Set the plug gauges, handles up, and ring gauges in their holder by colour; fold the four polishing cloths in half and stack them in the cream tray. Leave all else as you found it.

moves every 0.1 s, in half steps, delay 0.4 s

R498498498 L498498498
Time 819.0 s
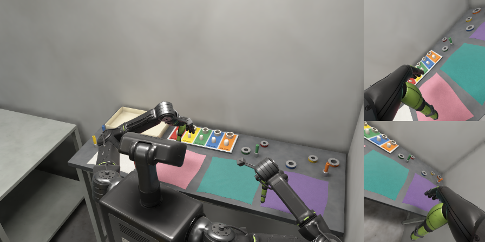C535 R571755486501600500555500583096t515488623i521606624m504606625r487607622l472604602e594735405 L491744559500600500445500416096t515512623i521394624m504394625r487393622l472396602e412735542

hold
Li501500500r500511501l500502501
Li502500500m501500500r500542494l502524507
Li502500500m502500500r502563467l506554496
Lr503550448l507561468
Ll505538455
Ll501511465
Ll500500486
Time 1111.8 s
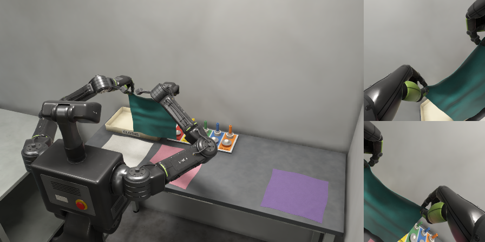C535 R470720608508591541519458589000t515544623i516558624m507544566r490542558l478541552e510730519 L422722627520591537457542420000t515455623i516442624m507455565r490458558l478459553e338725584

B516536500
B514529500
B511522500
B507515500
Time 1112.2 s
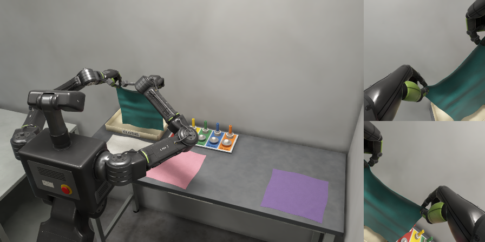C535 R453720625509591541519458589000t515544623i516558624m507544566r490542558l478541552e492730537 L405722644520591537457542420000t515455623i516442624m507455565r490458558l478459553e320725602

B503508500
hold
hold
hold
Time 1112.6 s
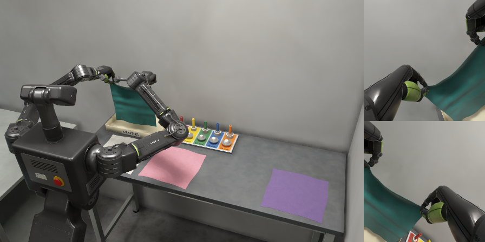C535 R444721635509591541519458589000t515544623i516558624m507544566r490542558l478541552e481730548 L396722654520591537457542420000t515455623i516442624m507455565r490458558l478459553e309725614

hold
hold
hold
hold
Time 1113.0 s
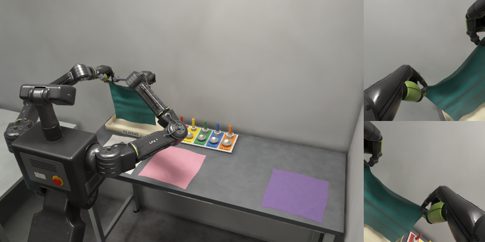C535 R444720635508591542519458589000t515544623i516558624m507544566r490542558l478541552e481730549 L396722654520591537457542420000t515455623i516442624m507455565r490458558l478459553e308725614

hold
hold
hold
hold
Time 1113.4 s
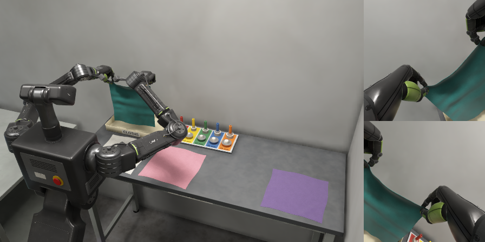C535 R443721635508591541519458589000t515544623i516558624m507544566r490542558l478541552e481730549 L396722654520591537457542420000t515455623i516442624m507455565r490458558l478459553e308725614

hold
hold
hold
hold
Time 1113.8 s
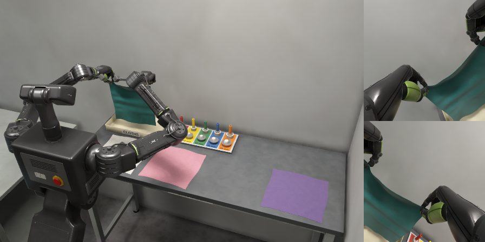C535 R444720635508591541519458589000t515544623i516558624m507544566r490542558l478541552e481730549 L396722654520591537457542420000t515455623i516442624m507455565r490458558l478459553e308725614

hold
hold
hold
hold
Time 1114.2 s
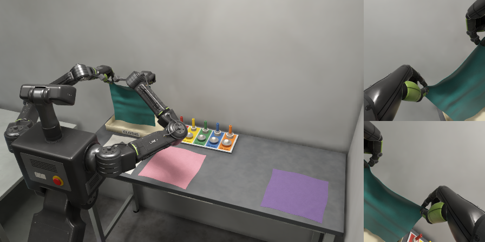C535 R444720635508591541519458589000t515544623i516558624m507544566r490542558l478541552e481730549 L396722654520591537457542420000t515455623i516442624m507455565r490458558l478459553e308725614

hold
hold
hold
R499502496 L499502496
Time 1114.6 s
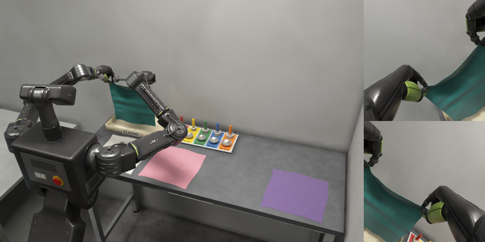C535 R444720635508591541519458589000t515544623i516558624m507544566r490542558l478541552e481730549 L396722654520591537457542420000t515455623i516442624m507455565r490458558l478459553e308725614

R497508493 L497508493
R497512491 L497512491
R496516489 L496516489
R494522487 L496522489
R494526487 L496526487
R494528487500498500500 L496530487502498500500
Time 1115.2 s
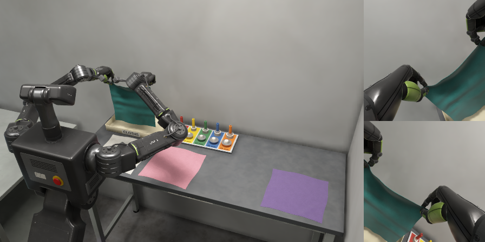C535 R443722635508591541519458589000t515544623i516558624m507544566r490542558l478541552e481731549 L395724654520591537458542420000t515455623i516442624m507455565r490458558l478459553e308726614

R496532487 L496532489
R499532494 L499532496
R501530504 L501528504
R506524515 L505522517
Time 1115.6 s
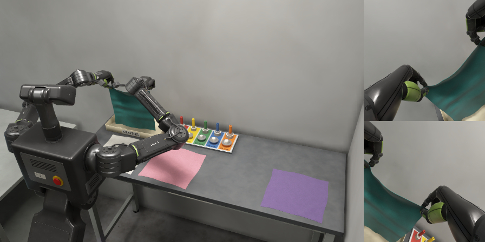C535 R442728632508591541519458589000t515544623i516558624m507544566r490542558l478541552e482735546 L395730651520591538458542420000t515455623i516442624m507455565r490458558l478459553e306730614

R510518524 L510516526
R511514528 L511514528
R511516528500500498500 L511516528
R508518526 L510518526
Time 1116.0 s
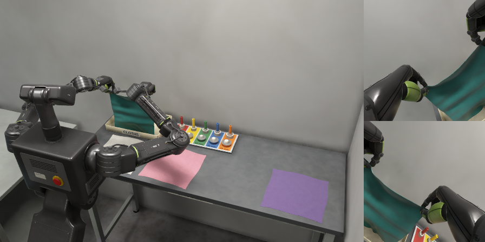C535 R443735633508591541518458589000t515544623i516558624m507544566r490542558l478541552e482739544 L395736653519590538458543420000t515455623i516442624m507455565r490458558l478459553e305734613

R508522524 L508520524
R508524524 L509522522
R508524524 L511524522e508508499
R509524522 L510524524e508506499
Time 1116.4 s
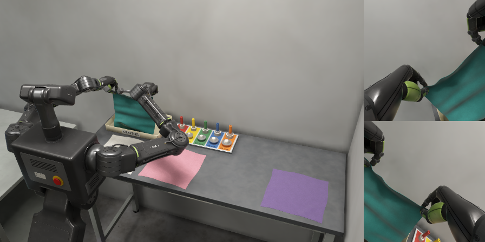C535 R445739640509591541518458589000t515544623i516558624m507544566r490542558l478541552e481741546 L398741659519591538458542420000t515455623i516442624m507455565r490458558l478459553e307736613

R509524522 L508524524e508508499
R509524522 L509524522
R509524522 L509524522
R511524522 L509524522
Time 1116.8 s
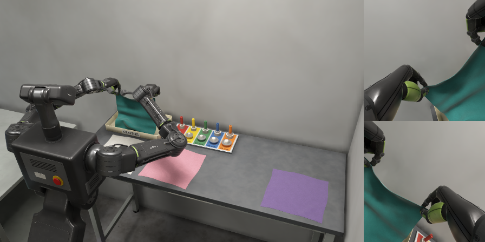C535 R447745646509591541518458589000t515544623i516558624m507544566r490542558l478541552e479743546 L400746665519591538458542420000t515455623i516442624m507455565r490458558l478459553e309738613

R508526524 L509524522
R508526524 L508524524500500500500
R509524522 L508524524
R509524522e492500509 L509524522
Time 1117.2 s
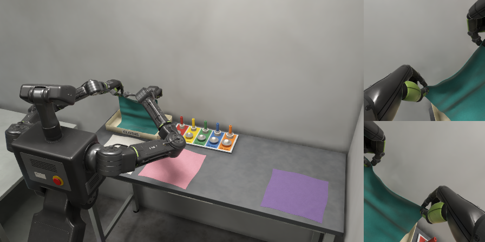C535 R450751651509591541518458589000t515544623i516558624m507544566r490542558l478541552e478746547 L402752670519591538458542420000t515455623i516442624m507455565r490458558l478459553e311740613

R509524522 L509524522
R507520519 L507522519
R506522515 L508520515
R505520509 L504518511
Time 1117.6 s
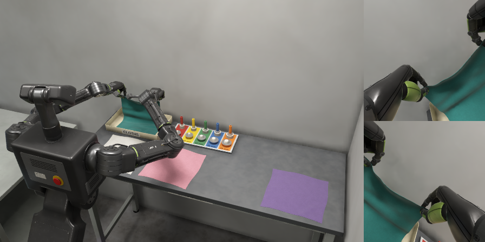C535 R451756656508591541518458589000t515544623i516558624m507544566r490542558l478541552e476747549 L404757675519591537458542420000t515455623i516442624m507455565r490458558l478459553e313742612

R501516504 L501516504
R500510502 L500512500
R500508500 L500508500
hold
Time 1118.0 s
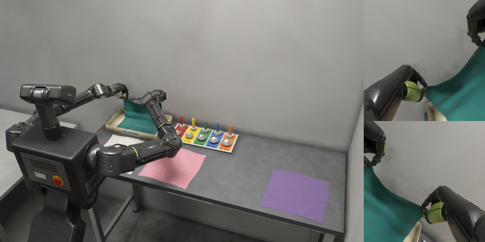C535 R453762661508591541518458589000t515544623i516558624m507544566r490542558l478541552e474748550 L405763680519591537458542420000t515455623i516442624m507455565r490458558l478459553e316744612

R500500498 L500500498
hold
hold
hold
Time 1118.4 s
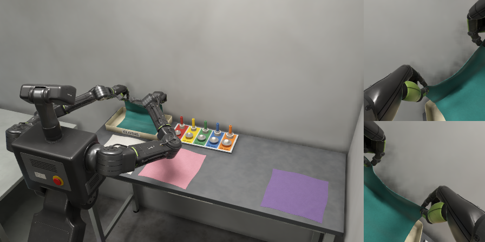C535 R453764661509591541518458589000t515544623i516558624m507544566r490542558l478541552e473749550 L405765680519591538458542420000t515455623i516442624m507455565r490458558l478459553e316745612

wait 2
R499502496 L499500496
R497506493 L497504493
R496510489498500500500 L494510489498500500500
R494512487 L494514487
R491516482498500502500 L493516483498500500500
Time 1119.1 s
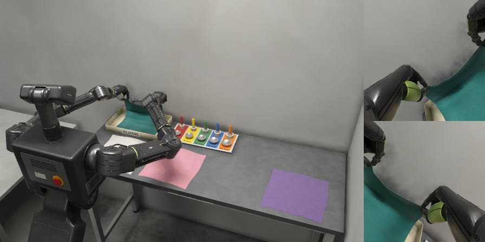C535 R453764661509591542518458589000t515544623i516558624m507544566r490542558l478541552e473749550 L406766680519591538458542420000t515455623i516442624m507455565r490458558l478459553e317745612

R491518478496500501500 L491518480498500502500e490504498
R492518476 L490520476496500501500
R490520474496500501500 L490520474496500501500
R489522472 L489522472496500501500
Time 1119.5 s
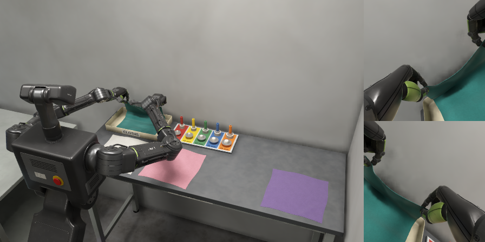C535 R452768659508591540518459589000t515544623i516558624m507544566r490542558l478541552e474751548 L405769678520591536458541419000t515455623i516442624m507455565r490458558l478459553e315748611

R489520472496500501500 L489520472495500503500
R489520472496500501500 L490520474
R490520472496500501500 L490520474496500501500
R490520472494500501500 L489522472495500503500
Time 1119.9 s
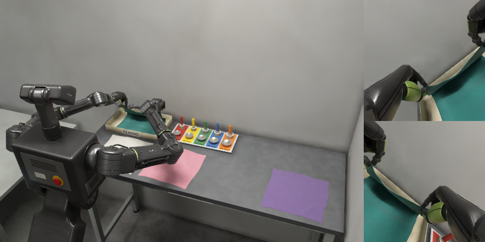C535 R450773653508592538519462590000t515544623i516558624m507544566r490542558l478541552e475754545 L402774672519592534457538418000t515455623i516442624m507455565r490458558l478459553e311749610

R489520472 L490518472495500503500
R489518472496500501500 L490520472495500503500
R490518472494500501500 L489518470495500503500
R489516472494500501500e506502491 L489516470495500503500
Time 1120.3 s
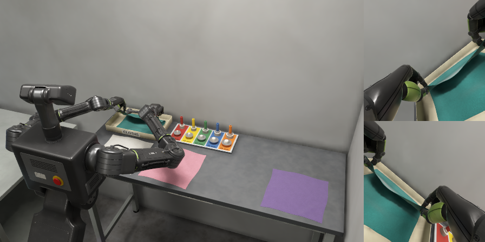C535 R448777648507593535519464592000t515544623i516558624m507544566r490542558l478541552e476757543 L400779667517593531457536417000t515455623i516442624m507455565r490458558l478459553e309751609

R487516471494500501500e506502491 L489518472493500503500
R489516472494500501500 L490516474493500503500
R490514474494500501500 L490514474
R493510479 L491510478496500501500
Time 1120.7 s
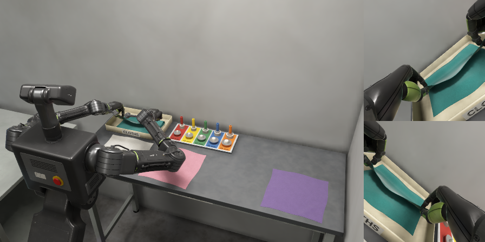C535 R446782641506595531519469593000t515544623i516558624m507544566r490542558l478541552e478759539 L398784660515595528456531416000t515455623i516442624m507455565r490458558l478459553e306754607

R495508483496500501500 L493508483e494498499
R496506487 L496504489498500502500
R495502491 L497502491
R497500495 L499502494
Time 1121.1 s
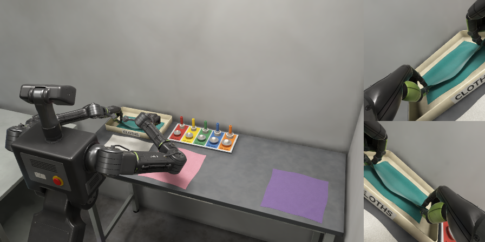C535 R444786636505596527520473594000t515544623i516558624m507544566r490542558l478541552e478760537 L396787655513596524455527415000t515455623i516442624m507455565r490458558l478459553e304756606

R499500496 L497500495
hold
hold
hold
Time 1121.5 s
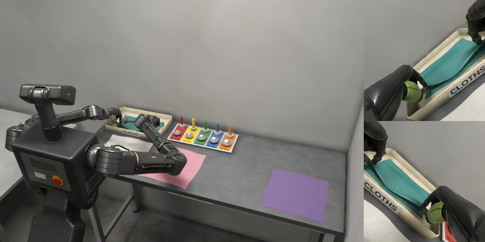C535 R443787634505597525520474595000t515544623i516558624m507544566r490542558l478541552e479761536 L395788653512597523455526414000t515455623i516442624m507455565r490458558l478459553e303755606

R500496500l500500501 Lt500498500i500502500
Rt501496501i500501500m500500502r500500502 L502496500t500504500i500499500m500500502r500501502l500500502
R500496502t500488502i499505501r500497504l500499503 Lt500512501i499495501m500501504r500503504l501503503
Rt500485502i499508501m499499507r500499506l501497504 L500496500t500516501i499493501m500501508r500502506l500501503
R500496500 L500496500r500500504
R500496500t500494500m500500505r500501503l501499503 L500496502m499500505r500499503l500500502
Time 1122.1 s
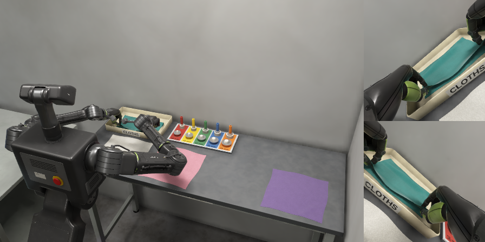C535 R443787634505597525520474595000t515544623i516558624m507544566r490542558l478541553e479761536 L395789653512597523455526414000t515455623i516442624m507456565r490458558l478459553e303756606

R500496500r500500502 Lr500500502
R500496500m500500501r500500502 L500496500m500500501r500500502l500500502
R498492498l500501501 L500492498l500500502
R499486496 L499486496
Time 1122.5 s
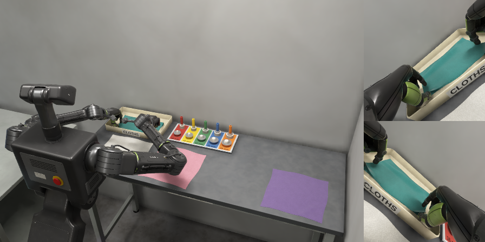C535 R443787635505597525520474595008t515530625i515565625m506543572r490540564l479538557e478761536 L395788654512597523455526414009t515470624i515435625m507457572r490460563l478460556e303755606

R497478493l500501501 L497480493
R497474493498500500500 L495474491498500502500
R497472491494500501500 L498470489495500503500
R498470489491500503500 L500470490493500505500
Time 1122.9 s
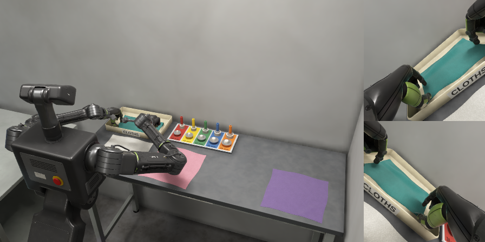C535 R443786635505597525520474595011t515528624i515566625m506543574r490540566l479538558e478760536 L396788654512597523455526414011t515472624i515434625m506457574r490459566l478460558e304755606

R498472489489500502500 L500474490489500506500
R499474492488500502500 L498476489489500506500
R499480492489500502500 L500480490491500505500
R497484493494500501500 L499484492493502503500
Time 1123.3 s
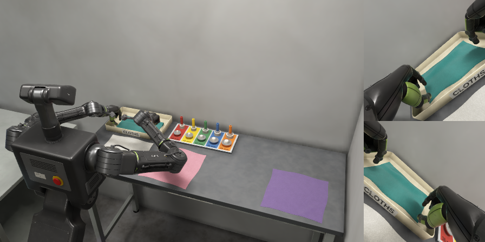C535 R443782634505597523520476595011t515528624i515566625m506543574r490541566l479539559e479758537 L395783653511597522455524414011t515472624i515434625m507457574r490459566l478461559e304753607

R499492496496500499500 L499490496
R500494498 L498494498498500502500
hold
hold
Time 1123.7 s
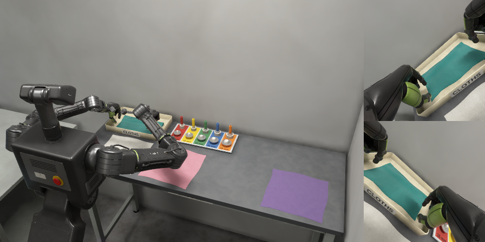C535 R443776632503599515520485597011t515528624i515566625m506543574r490541566l479539559e479754540 L395778650507599514454515412011t515472624i515434625m507457574r490459566l478461559e306749609

hold
B497500500
B486499500
R499496496500500500500 B472497500
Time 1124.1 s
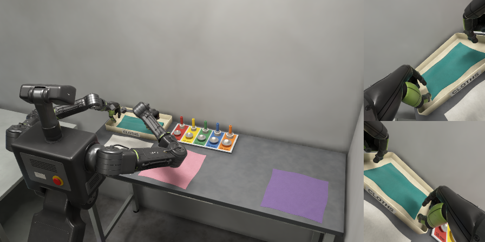C535 R443776631503599514520486597011t515528624i515566625m506543574r490541566l479539559e479754541 L395777650506599512454513412011t515472624i515434625m507457574r490459566l478461559e306749609

R496492487 B459496501
B449495501
B443494501
B441494501
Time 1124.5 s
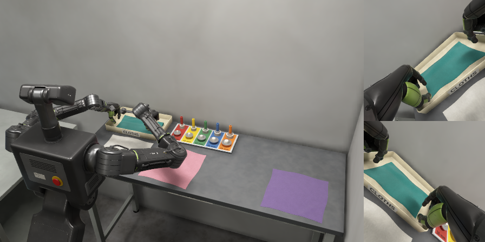C535 R441777627503599513520487597011t515528624i515566625m506543574r490541566l479539559e478754535 L393778646506599511454513412011t515472624i515434625m507457574r490459566l478461559e305748604

B444495501
B451496501
B461496500
B473497500
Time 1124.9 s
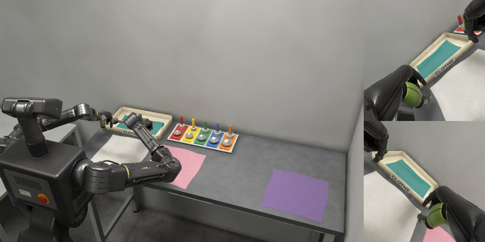C535 R434775602503599514520486597011t515528624i515566625m506543574r490541566l479539559e471754512 L386777621506599512454514412011t515472624i515434625m507457574r490459566l478461559e298749580

B487499500
hold
hold
hold
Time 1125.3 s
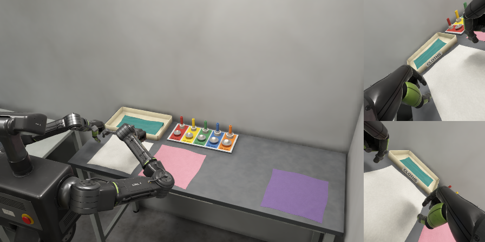C535 R429775585503599514520486597011t515528624i515566625m506543574r490541566l479539559e466754496 L381777603506599512454514412011t515472624i515434625m507457574r490459566l478461559e294749563

hold
hold
hold
hold
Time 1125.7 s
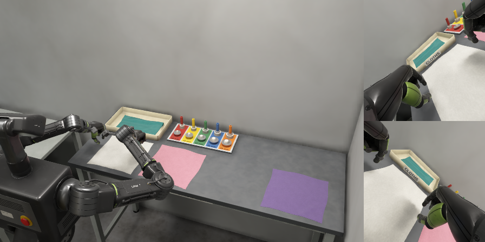C535 R429776586503599513520486597011t515528624i515566625m506543574r490541566l479539559e466754495 L381778604506599512454513412011t515472624i515434625m507457574r490459566l478461559e293749563

hold
hold
R497500491498500500500t500497500i500503500 L495500491498500502500t500503500i500497500
R495502483496500501500 L492502485
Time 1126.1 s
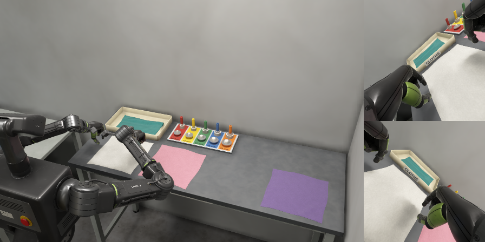C535 R429776585503599514520486597011t515528624i515566625m506543574r490541566l479539559e466754495 L381777603506599512454514412011t515472624i515434625m507457574r490459566l478461559e293749563

R490508476494500501500t500497500 L489506478495500503500t500503500
R487510471491500503500 L487512471491500505500
R486514465489500502500 L484516465489500504500
R485516457488500502500 L480518460489500506500
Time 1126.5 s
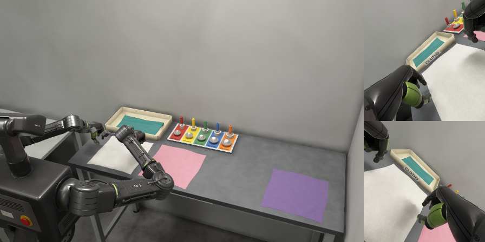C535 R429776584503599512520488597014t515526624i515568625m506543574r490541566l479539559e466754494 L381778602505599511454512412015t515474624i515432625m507457574r490459566l478461559e292749562

R480520452485500504500 L479518454489500506500
R480520452485500504500 L478520452487500506500
R481522454485500504500 L479522456487500506500
R484522461487500504500 L484524463489500506500
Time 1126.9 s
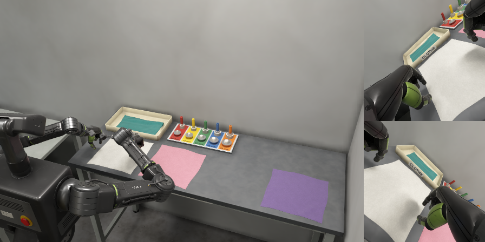C535 R426779577502600506520494598016t515525624i515569625m506543574r490541566l479539559e467755493 L378781596503600505454505411016t515475624i515432625m507457574r490459566l478461559e291750562

R490524472489500502500 L488524474491502507500
R493524483494500501500 L493524483
R496518489496500501500 L496518489496500501500
R497512493 L497512493
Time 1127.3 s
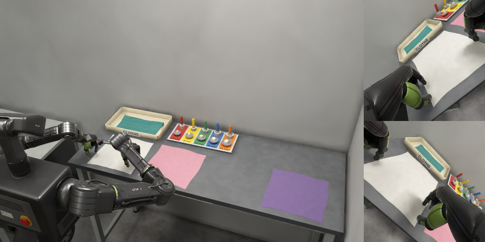C535 R422784567499600495520505598016t515525624i515569625m506543574r490541566l479539559e467757491 L373786586498600496454495411016t515475624i515432625m507457574r490459566l478461559e288752560

R499506496498500500500 L499506496
R499502496 L501504496
hold
hold
